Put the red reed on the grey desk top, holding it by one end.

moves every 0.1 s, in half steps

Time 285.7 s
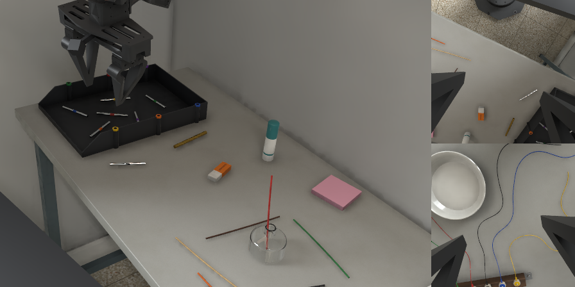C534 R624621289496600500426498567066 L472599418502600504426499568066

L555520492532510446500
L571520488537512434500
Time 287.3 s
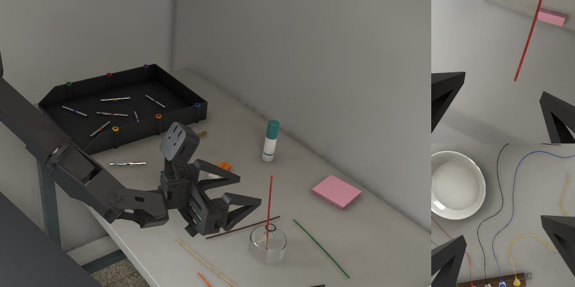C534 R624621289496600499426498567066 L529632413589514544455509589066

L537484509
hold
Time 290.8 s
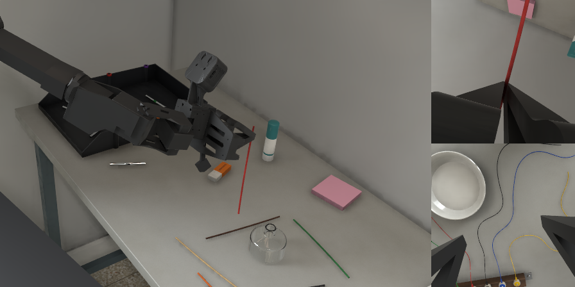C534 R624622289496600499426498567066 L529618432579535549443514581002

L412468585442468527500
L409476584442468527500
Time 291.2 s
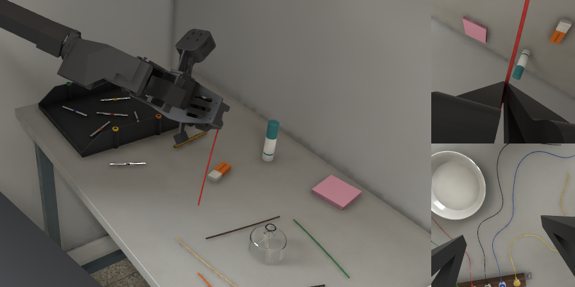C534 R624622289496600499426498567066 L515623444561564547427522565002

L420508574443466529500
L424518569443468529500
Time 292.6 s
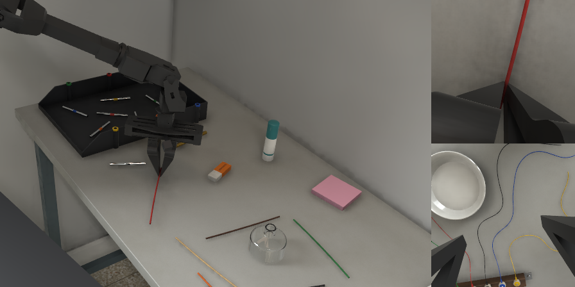C534 R624622289496600499426498567066 L489668464499599486400500506002

L512512505
hold
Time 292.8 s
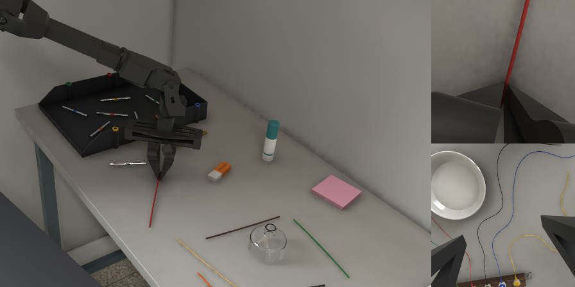C534 R624622289496600499426498567066 L489670464499599485400500506002

hold
hold
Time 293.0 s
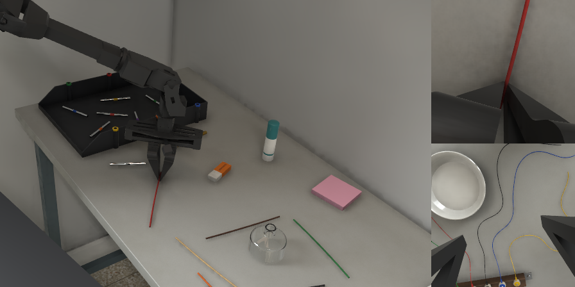C534 R624622289496600499426498567066 L489670464499599485400500506002

L512490505502500495517
hold
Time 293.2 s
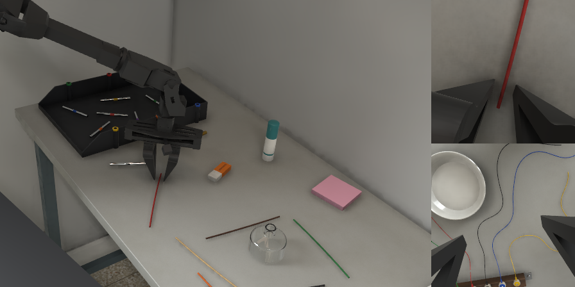C534 R624622289496600499426498567066 L489670464499599485400500506018

L514490504
hold
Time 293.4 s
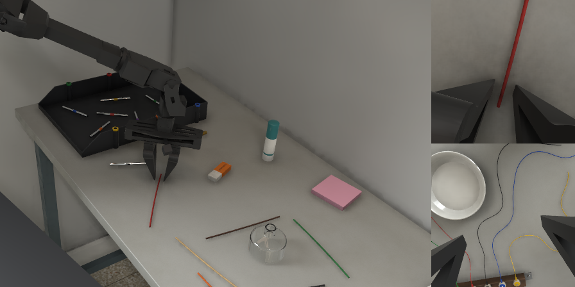C534 R624622289496600499426498567066 L489670464499599485400500506018

L515468506503500494506
L521428509503500489500
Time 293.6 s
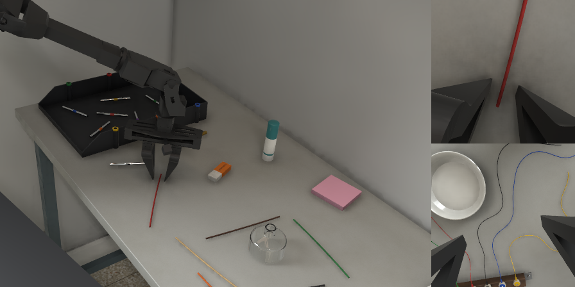C534 R624622289496600499426498567066 L489670464498599485400499506023

L521388509505498488521
L521346509
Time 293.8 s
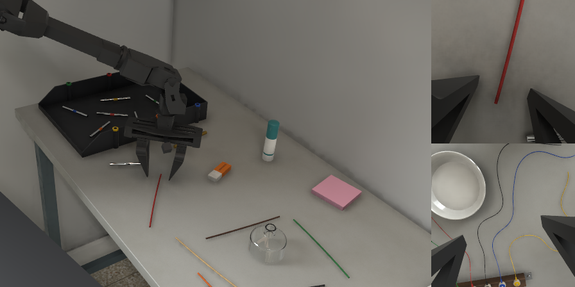C534 R624622289496600499426498567066 L489668465497599485400498506043

L520320507505498484523
L519322506
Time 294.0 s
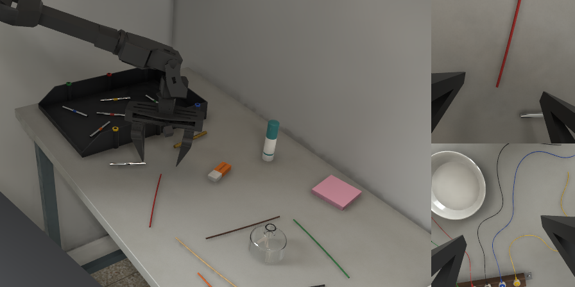C534 R624622289496600499426498567066 L489658465498599486400499505066

L515350503
L514386504
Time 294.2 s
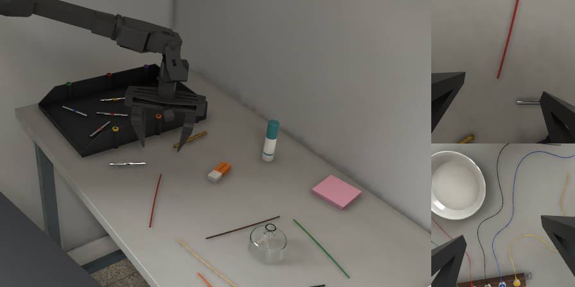C534 R624622289496600499426498567066 L489650465499599486400500505066

hold
L514434504503500489500
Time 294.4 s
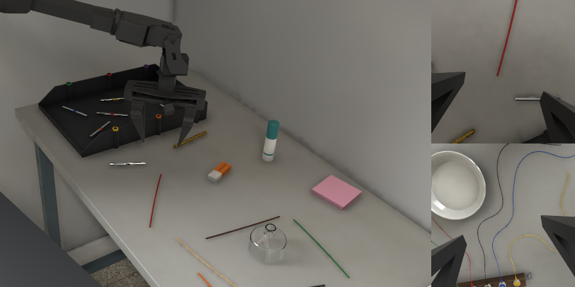C534 R624622289496600499426498567066 L489648465499599486400500506066

hold
hold
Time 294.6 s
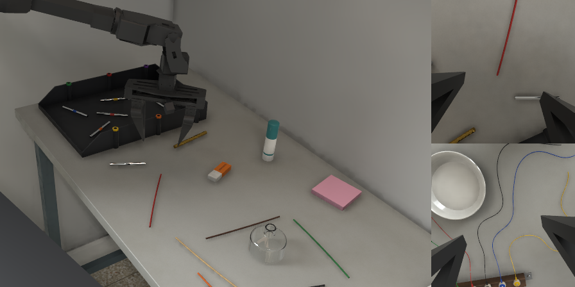C534 R624622289496600499426498567066 L489648465499599486400500506066

hold
hold
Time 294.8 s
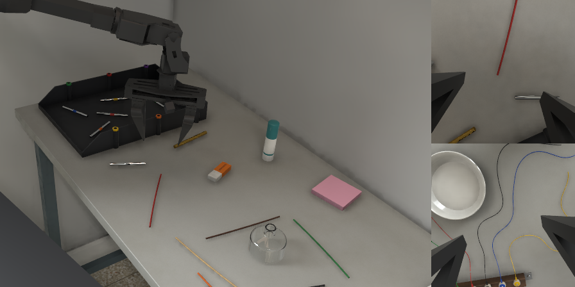C534 R624622289496600499426498567066 L489647465499599486400500506066

hold
hold
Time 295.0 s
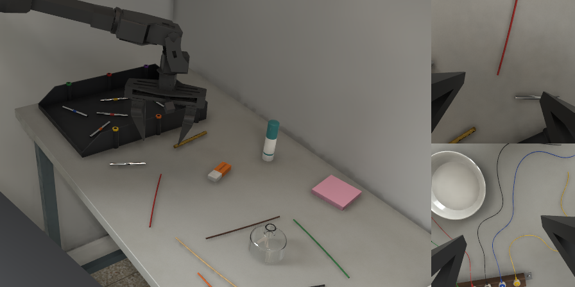C534 R624622289496600499426498567066 L489647465499599486400500506066

hold
hold
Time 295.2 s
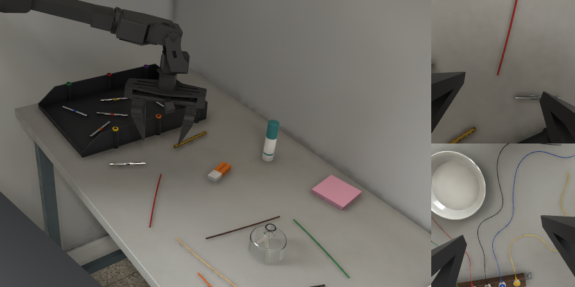C534 R624622289496600499426498567066 L489647465499599486400500506066

hold
hold
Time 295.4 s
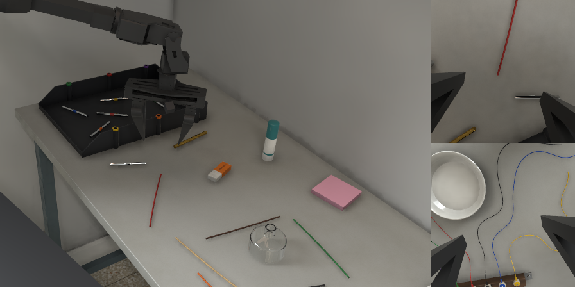C534 R624622289496600499426498567066 L489647465499599486400500506066

done
